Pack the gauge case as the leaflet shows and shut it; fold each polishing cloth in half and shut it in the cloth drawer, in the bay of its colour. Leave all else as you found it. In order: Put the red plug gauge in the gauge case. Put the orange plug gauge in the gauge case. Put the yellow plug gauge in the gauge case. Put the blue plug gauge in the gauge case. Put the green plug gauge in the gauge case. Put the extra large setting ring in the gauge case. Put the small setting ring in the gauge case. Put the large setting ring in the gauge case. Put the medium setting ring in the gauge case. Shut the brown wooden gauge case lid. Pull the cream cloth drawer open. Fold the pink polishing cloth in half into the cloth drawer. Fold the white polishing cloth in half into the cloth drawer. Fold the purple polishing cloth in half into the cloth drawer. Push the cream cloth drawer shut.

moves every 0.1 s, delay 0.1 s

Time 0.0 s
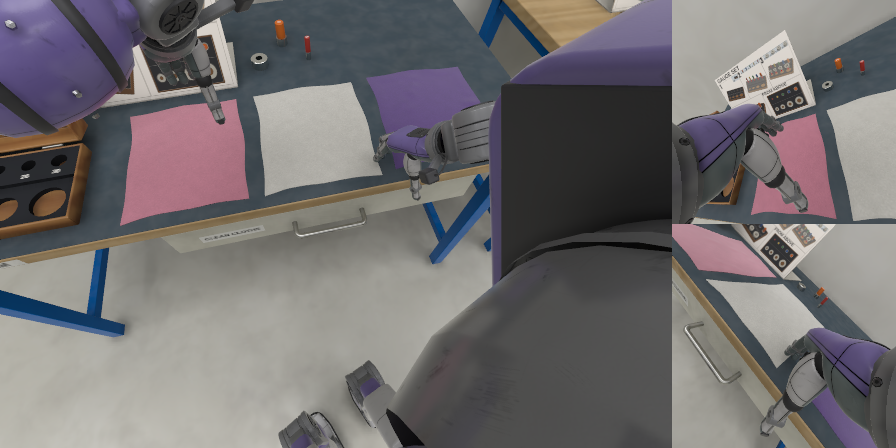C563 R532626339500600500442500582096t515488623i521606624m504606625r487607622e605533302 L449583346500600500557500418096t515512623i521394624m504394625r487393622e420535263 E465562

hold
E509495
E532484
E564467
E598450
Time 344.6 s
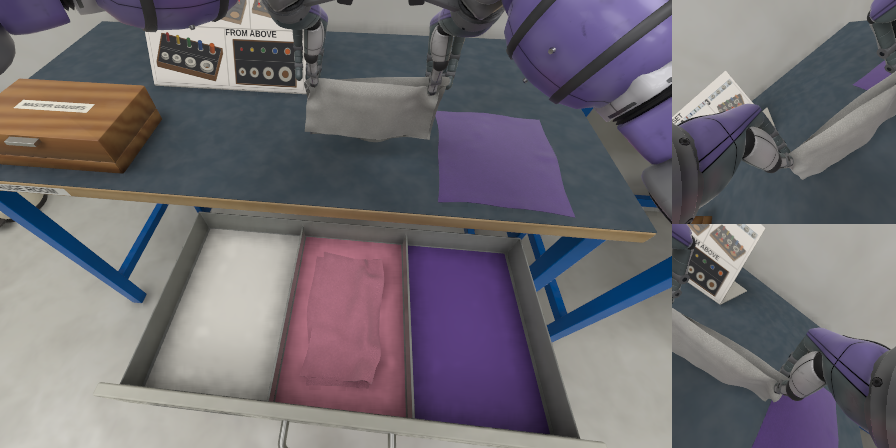C555 R541570370500600500508500600000t515536625i518551626m502549626r488547622e581545287 L491571375499600500485500401000t516460625i516445626m504447626r487453622e431518301 E506554

R500497499
hold
hold
hold
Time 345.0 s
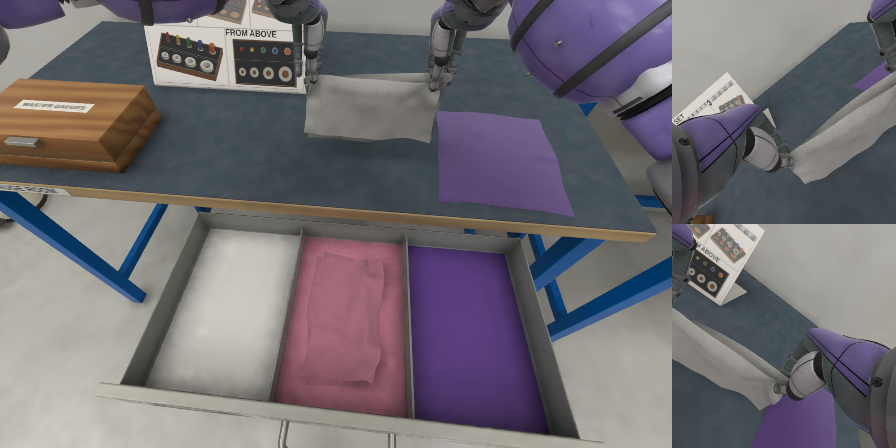C555 R541569369500600500508500600000t515536625i518551626m502549626r488547622e581544287 L491569375499600500485500401000t516460625i516445626m504447626r487453622e431517300 E506554

hold
hold
hold
hold
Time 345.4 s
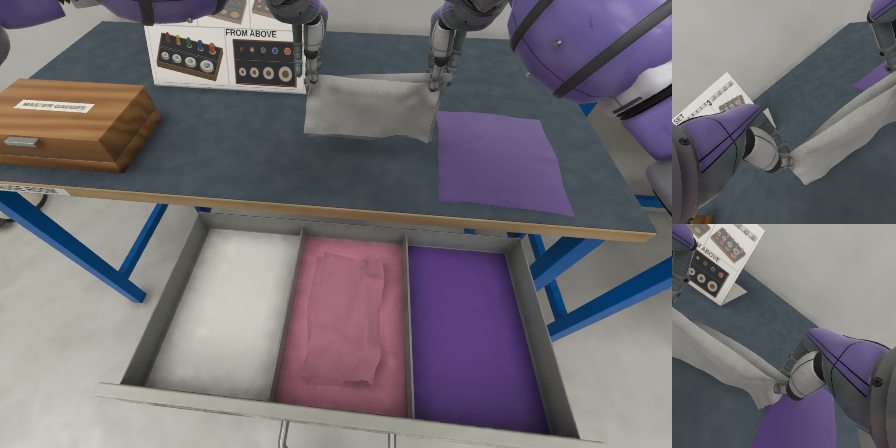C555 R541569369500600500508500600000t515536625i518551626m502549626r488547622e581544287 L491569375499600500485500401000t516460625i516445626m504447626r487453622e431517300 E506554

B500500501
B499498507
B496496517
B494494528
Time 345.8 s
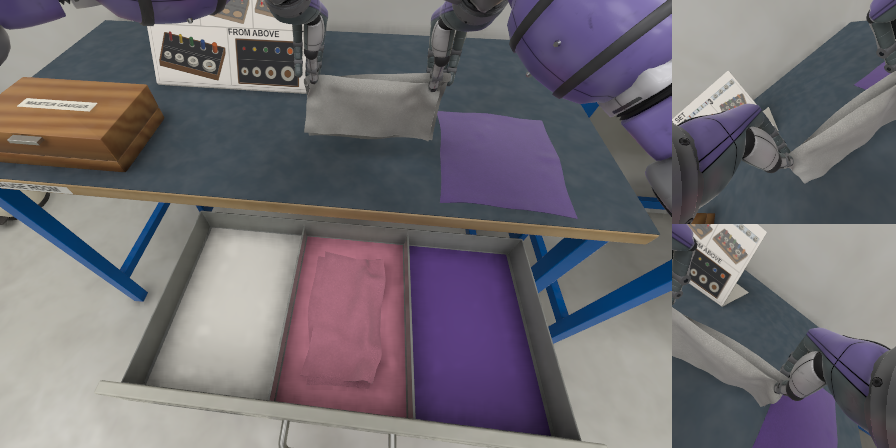C555 R541569369500600500508500600000t515536625i518551626m502549626r488547622e582544286 L491570375499600500485500401000t516460625i516445626m504447626r487453622e432517301 E506554

B493492536
B491490545
B489488554
R501500499500500501500 B488487560
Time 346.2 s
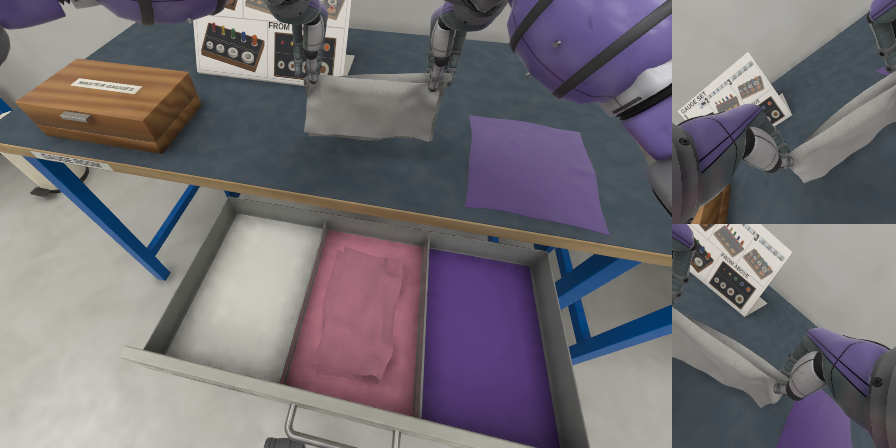C555 R541569369500600499508501600000t515536625i518552626m502549626r488547622e582544286 L491570375499600500485500401000t515460625i516445626m504447626r487453622e432517302 E506554

B487485566
R501500500500500500500 B486484572
B485483577
B484482579
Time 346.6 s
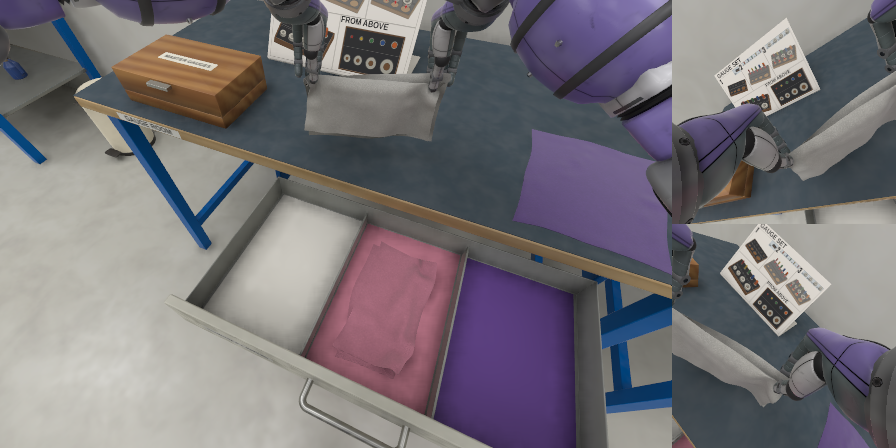C555 R541569369500600499508501600000t515536625i518552626m502548626r488547622e583544285 L491570375499600500485500401000t515460625i516445626m504447626r487453622e433517303 E506554

B484482581
B485482580
B485482581
B485482579
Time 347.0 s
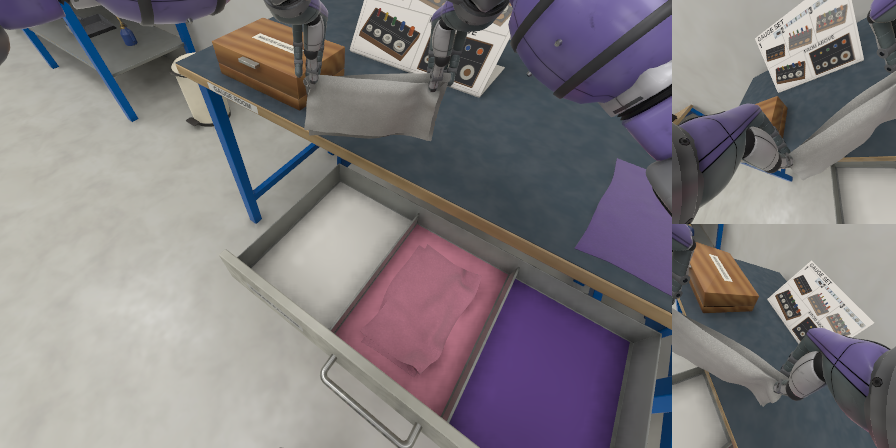C555 R541569369500600499508501600000t516536625i518552626m502548626r488547622e583544285 L491569375499600500485500401000t515460625i516445626m504447626r487453622e433517303 E506554

B485483575
B486484570
B487486565
B489488556
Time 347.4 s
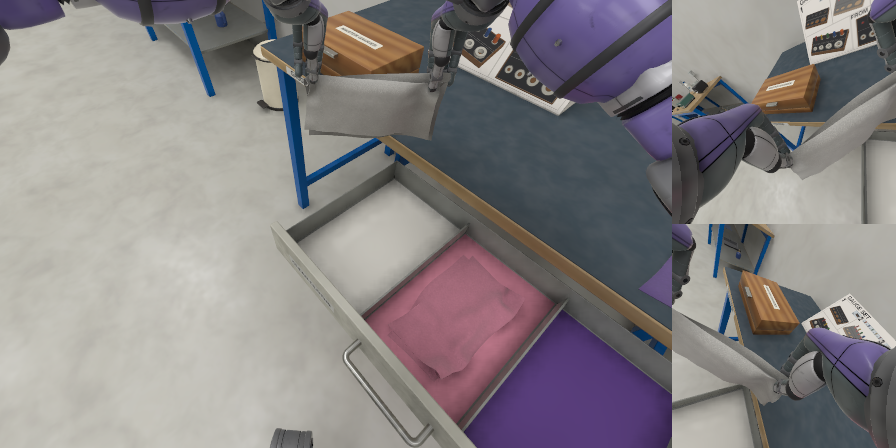C555 R541569369500600499508501600000t516536625i518552626m502548626r488547622e583544286 L491569375499600500485500401000t515460625i516445626m504447626r487453622e433517303 E506554

B490489549
B492491542
B494493532
B495495522
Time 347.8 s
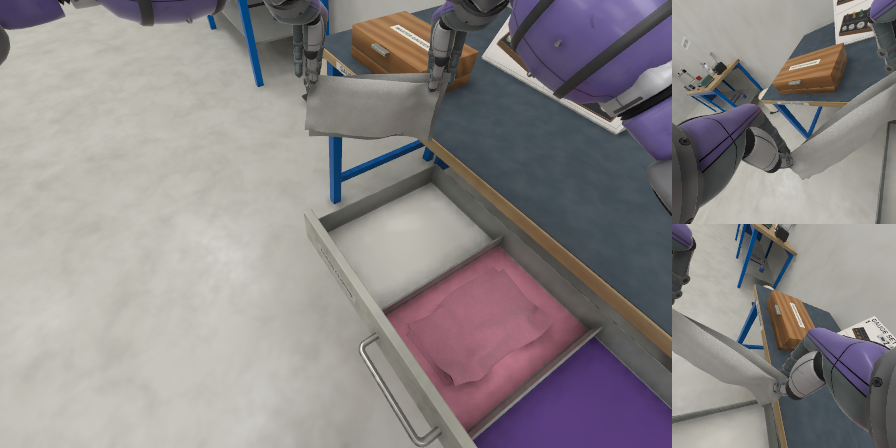C555 R541569369500600499508501600000t516536625i518552626m502548626r488547622e582544286 L491569375499600500485500401000t515460625i516445626m504447626r487453622e432517302 E506554

B497497512
R500500500
hold
hold
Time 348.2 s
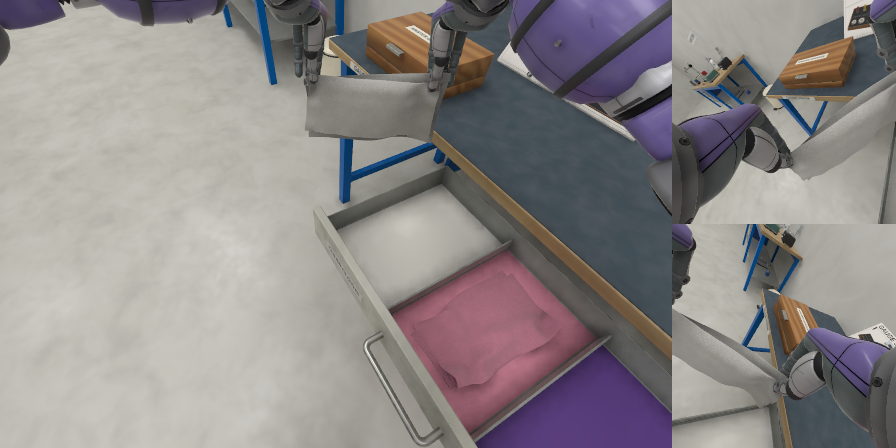C555 R541569369500600499508501600000t516536625i518552626m502548626r488547622e581544287 L491569375499600500485500401000t515460625i516445626m504447626r487453622e431517300 E506554

hold
hold
hold
hold
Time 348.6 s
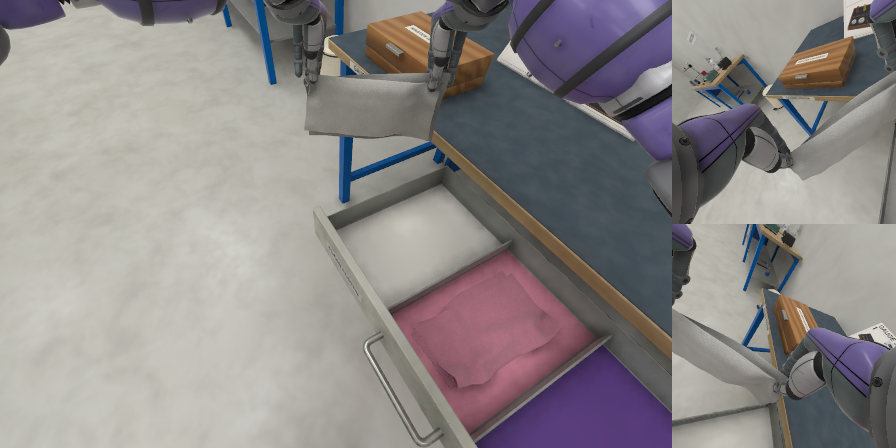C555 R541569369500600499508501600000t516536625i518552626m502548626r488547622e581544287 L491569375499600500485500401000t515460625i516445626m504447626r487453622e431517300 E506554

hold
hold
hold
hold
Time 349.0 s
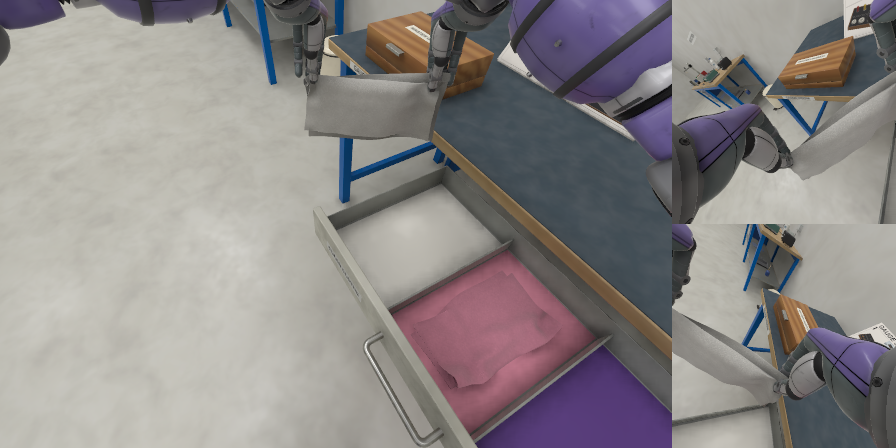C555 R541569369500600499508501600000t516536625i518552626m502548626r488547622e581544287 L491569375499600500485500401000t515460625i516445626m504447626r487453622e431517300 E506554

hold
hold
hold
hold
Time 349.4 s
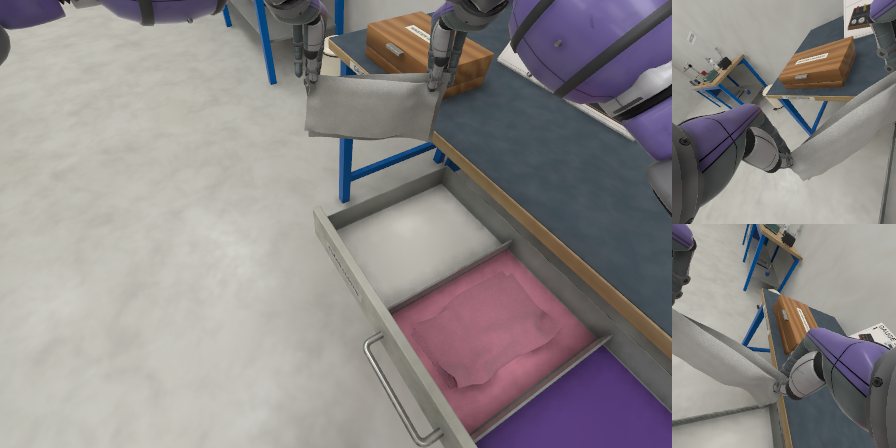C555 R541569369500600499508501600000t516536625i518552626m502548626r488547622e581544287 L491570375499600500485500401000t515460625i516445626m504447626r487453622e431517300 E506554

hold
hold
R500500500
hold
hold
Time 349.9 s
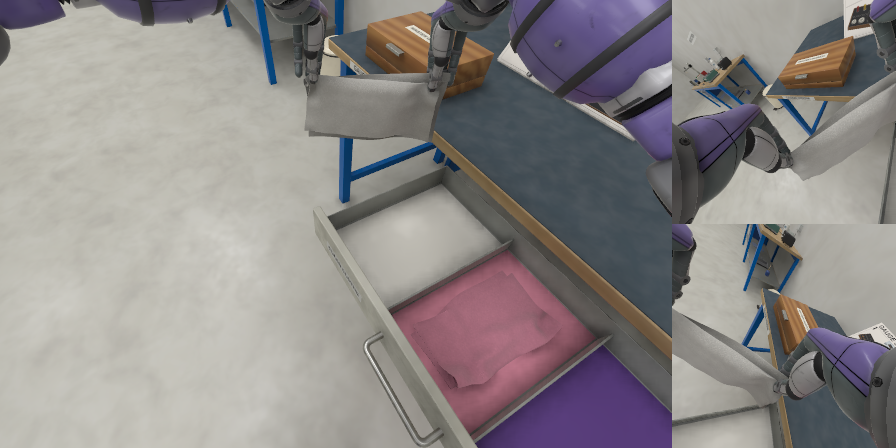C555 R541569369500600499508501600000t516536625i518552626m502548626r488547622e581544287 L491570375499600500485500401000t515460625i516445626m504447626r487453622e431517300 E506554

hold
hold
R502501499500499500500 L501501497500499500500
R504502498500498500500 L503502494500497500500
R507503496500496500500 L506503489500495500500
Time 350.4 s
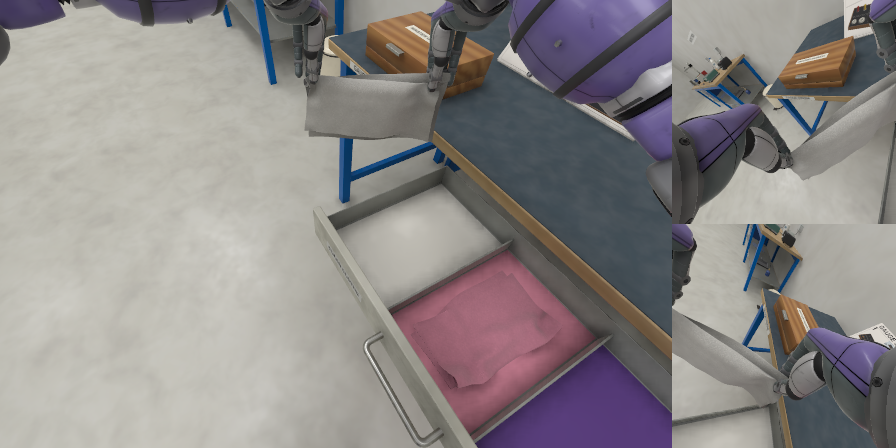C555 R542569369500600499508501600000t516536625i518552626m502548626r488547622e582544286 L492570374499600500485500401000t515460625i516445626m504447626r487453622e431517300 E506554

R509504495500494500500 L509505484500494500500
R512505493500492500500 L512506479500492500500
R514506492500491500500 L513506476500491500500
R515507490500490500500 L515507473500490500500
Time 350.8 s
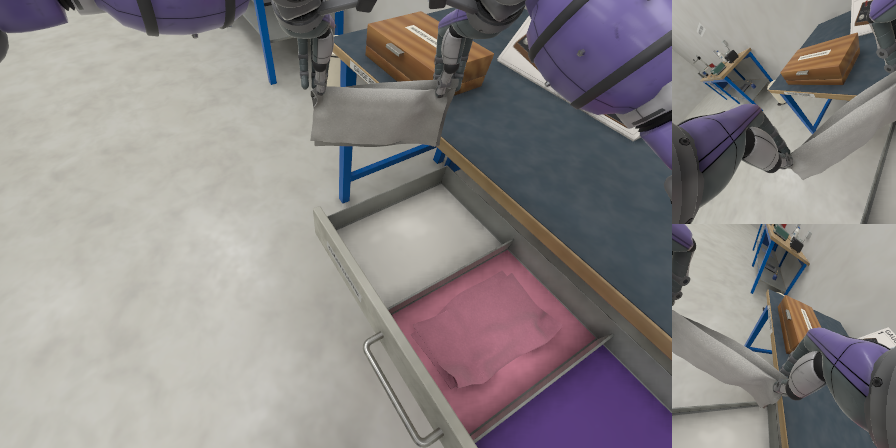C555 R545571367500600499499501600000t517536625i518552626m502548626r488547622e586546284 L495572368500600500495500400000t515460625i516445626m504447626r487453622e431517300 E506554

R516508489500490500500 L517508471500489500500e510497502
R516509488500489500500 L518510469500489500500e514497503
R516510488500489500500 L519510469500489500500e518500504
R516511487500490500500 L519511469499489500500e520500504
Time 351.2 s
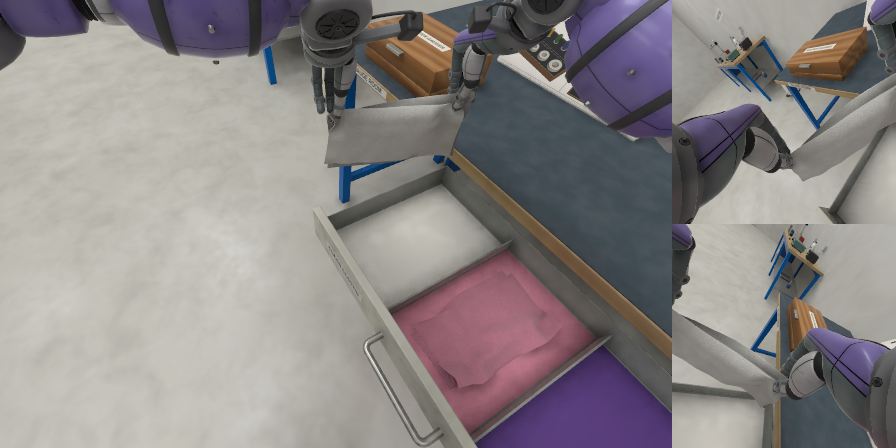C555 R552574363500600500483500599000t517536625i518552626m502548626r488547622e594548278 L503575355500600501510501401000t515460625i516445626m504447626r487453622e435516301 E506554

R516511486500490501500 L519510469499489500500
R515511486500491500500 L518510470499491500500
R513510486500492500500t501528488 L517510472500493500500
R513511485499493500500 L516511474500493500500
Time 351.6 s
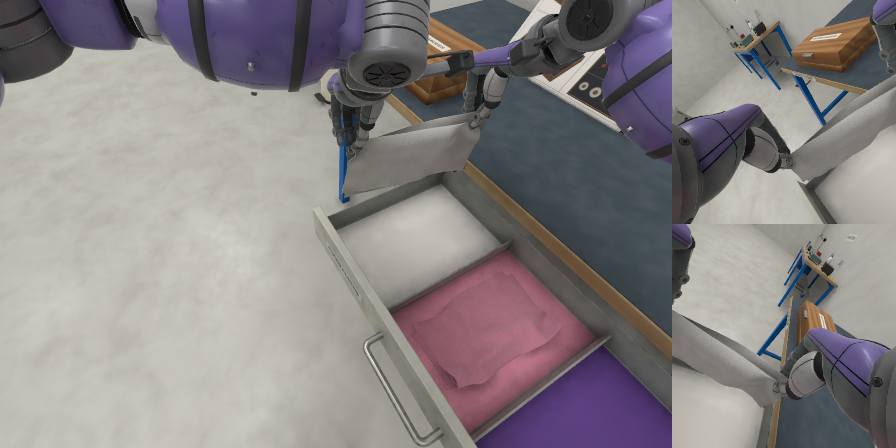C555 R559579357500600500469500595000t517537625i518552626m502548626r488547622e601551271 L511580342500600500526500403000t515460625i516445626m504447626r487453622e444517303 E506554

R513513484499494500500 L516512475500493500500
R513514483500494500500 L517515473499494501500
R513514482500494500500 L517516472499495501500e524509501
R513516481500494501500e515502479 L517517472500494500500e526509500
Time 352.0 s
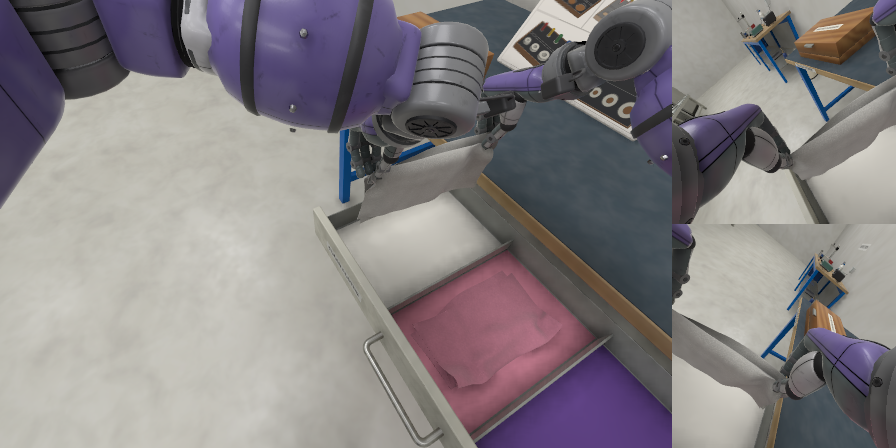C555 R564585350501600500460500591000t517537625i518552626m502547625r488547622e607553263 L518585330500600501535501406000t515460625i516445626m504447626r487453622e453521304 E506554

R513518480500495501500 L517517472500494500500e527510498
R513518481500496500500 L517518473500495500500
R510518482499496500500 L514518477499496500500
R509518484499497500500 L511518481
